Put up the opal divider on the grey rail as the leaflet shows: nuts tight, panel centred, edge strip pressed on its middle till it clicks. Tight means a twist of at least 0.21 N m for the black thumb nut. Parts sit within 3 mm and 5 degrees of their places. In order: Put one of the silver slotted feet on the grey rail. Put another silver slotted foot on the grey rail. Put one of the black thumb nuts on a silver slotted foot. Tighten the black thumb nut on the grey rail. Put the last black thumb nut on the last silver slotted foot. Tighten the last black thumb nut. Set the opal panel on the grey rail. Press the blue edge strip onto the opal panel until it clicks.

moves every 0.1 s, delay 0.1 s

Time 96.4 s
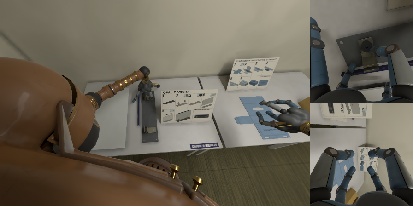C557 R655639333495557582568442545064t500458679i542500678m500542679r458500679e634628178 L476717418500600499559499419067t500547680i644500660m500461679r355500659e404636344 E526557

L508498519t500489497
L517500513t500495499e515493514
L519500505
L518499497t500504502
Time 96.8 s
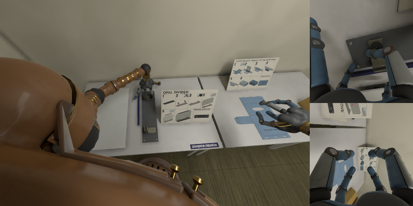C557 R655639333495558582568442545064t500458679i542500678m500542679r458500679e634628177 L480717424500600499559499419052t500532676i644500660m500461679r355500659e408633349 E526557

L515499490t500506502
L511499485t500508503
L506500480t500510503
L499501478t500512504
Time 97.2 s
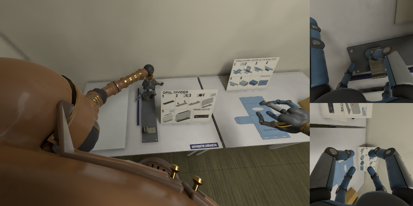C557 R654639332495557582568442545064t500458679i542500678m500542679r458500679e633628177 L486716421500600500560500420051t500531676i644500659m500461679r355500659e410634349 E526557

L492500479t500514504
L490499487t500508502
L495500495t500502500
Lt500498499
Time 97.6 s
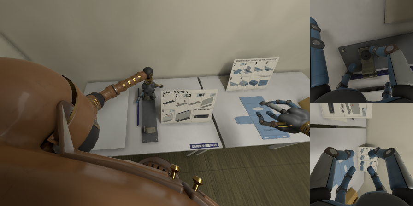C557 R654639332495557582568442545064t500458679i542500678m500542679r458500679e633628178 L484716416500600500560500420066t500546680i644500659m500461679r355500659e407637345 E526557

Lt500495499
Lt500495499
Lt500495499
L495499498t500495499e497497502
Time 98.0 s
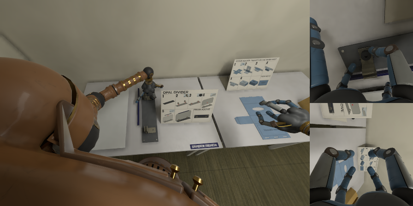C557 R654639333495557582568442545064t500458679i542500678m500542679r458500679e633628177 L484717415500600499559499420063t500543680i644500659m500461679r355500659e407637345 E526557

L488499497t500495499
L483499499
L481499504t500494498
L484499510
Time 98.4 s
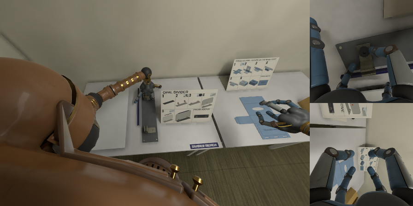C557 R654639333495557582568442545064t500458679i542500678m500542679r458500679e633628178 L479716415500600499559499419063t500543680i644500659m500461679r355500659e403636344 E526557

L488500516t500492497
L495500519t500491497
L504499520t500490497
L511499516t500496499
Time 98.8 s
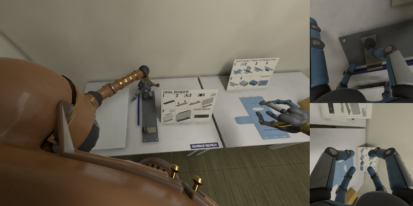C557 R655639333495557582568442545064t500458679i542500678m500542679r458500679e634628178 L477717421500600499559499419055t500535677i644500659m500461679r355500659e405635346 E526557

L515499509t500501500e514494512
L516499501t500504501e511496509
L515499494t500506502
L515499493t500508503
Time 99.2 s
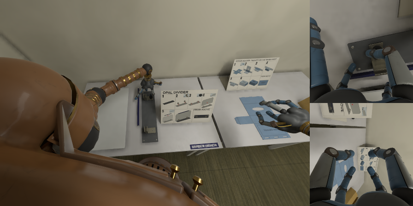C557 R654639332495557582568442545064t500458679i542500678m500542679r458500679e633628177 L482717424500600499559499420052t500532676i644500659m500461679r355500659e409632350 E526557

L516500495t500510504
L512500491t500510503
L506500482t500503501
L498499475t500499500
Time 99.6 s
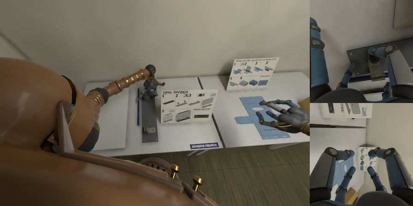C557 R654639332495557582568442545064t500458679i542500678m500542679r458500679e633628177 L488716421500600500560500420062t500542679i644500659m500461679r355500659e413633351 E526557

L488499475e484507485
L486499483
L492500492
hold
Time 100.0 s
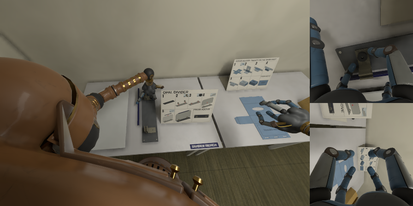C557 R654639333495557582568442545064t500458679i542500678m500542679r458500679e634628178 L485716412500600500560500420060t500540679i644500659m500461679r355500659e406637344 E526557

hold
hold
hold
hold
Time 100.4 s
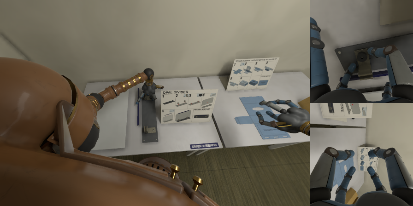C557 R654639333495557582568442545064t500458679i542500678m500542679r458500679e633628177 L485717412500600500560500420060t500540679i644500659m500461679r355500659e406637344 E526557

L497499499
hold
hold
hold
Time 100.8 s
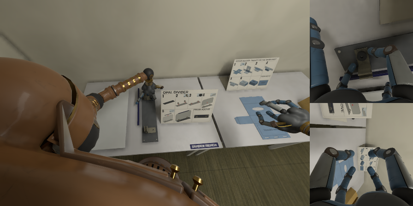C557 R654639333495557582568442545064t500458679i542500678m500542679r458500679e634628178 L485717412500600500560500420060t500540679i644500659m500461679r355500659e406637344 E526557

L502499499500496500500t500494500i502500498m500505500r499500499
L504499497500491500500
L505500496500490500500t500494500m500505500
L504500497500491500500t500495500m500505500r498500498
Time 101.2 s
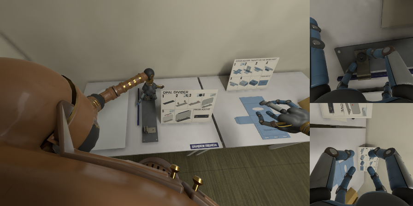C557 R654639333495557582568442545064t500458679i542500678m500542679r458500679e633628177 L486717411500600499566499425051t500535679i644500660m500464679r356500659e407638343 E526557

L503500498500494500500t500496498i502500498m500506498r498500498
Lt500488494i499500501m500517492r501500501
Lt500497499i503500497m500503499r498500498
Lt500494498i500500499m500508497r500500499
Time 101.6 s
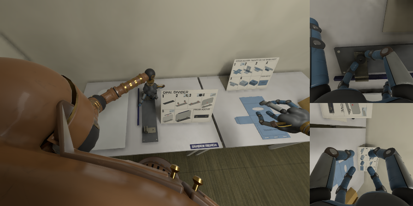C557 R654639333495557582568442545064t500458679i542500678m500542679r458500679e633628178 L487717411500600499572500430031t500525675i642500661m500475675r357500661e409640342 E526557

Lt500491496i497500503m500514493r504500503
Lt500482490i494500504m500527484r506500505
Lt500481488i494500504m500529481r505500504
Lt500480488i492500506m501529481r504500503
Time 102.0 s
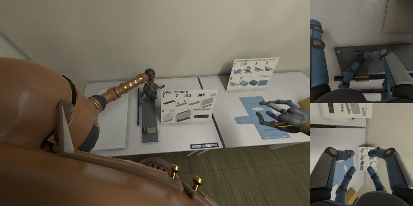C557 R654639332495557582568442545064t500458679i542500678m500542679r458500679e633628177 L487717411500600499571499430025t500522675i635500666m499478675r365500667e409640342 E526557

Li492500505r504500503
Lt500481489i492500505r504500503
Lm501529481
Li493500504r502500501
hold
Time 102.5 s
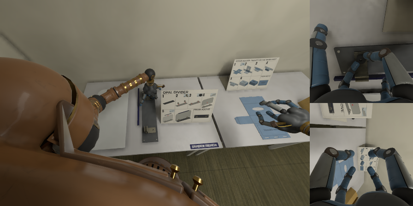C557 R654639333495557582568442545064t500458679i542500678m500542679r458500679e633628177 L487717411500600499571499430025t500522675i626500672m500477675r370500670e409640342 E526557

hold
Li497500501r503500502
Lr505500503
Li498500501
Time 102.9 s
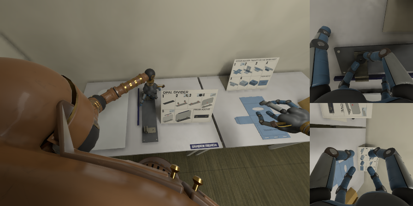C557 R654639333495557582568442545064t500458679i542500678m500542679r458500679e633628177 L487717411500600499571499430025t500522675i620500676m500478675r372500672e409640342 E526557

Li496500501r502500501
Lr502500501
L499499500501501500500
L499499500501505500500
L499498500500508500500r502500501
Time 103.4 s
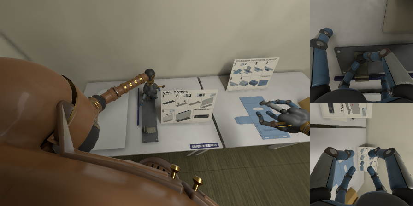C557 R654639333495557582568442545064t500458679i542500678m500542679r458500679e633628177 L487717411500600500570500429025t500522675i615500677m500478675r377500674e409640342 E526557

L500499500500510500500e499492508
L500499500500510500500
L500498500500510500500
L500498500500510500500r502500501
